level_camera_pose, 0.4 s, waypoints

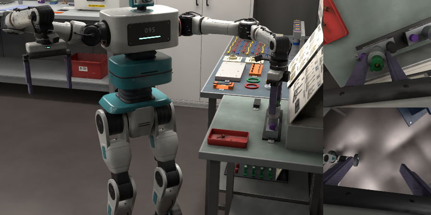R -401 526 1524, 0 100 0, -89 0 -45, 128. L 440 665 1650, 0 100 0, 48 0 88, 46. Base. Camera 771, 0 37 93, 100 1 0
R400631631500600500411500455128 L610666663500600500548500588046 B500500500

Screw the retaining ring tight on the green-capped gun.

L610666663500600499584501554061
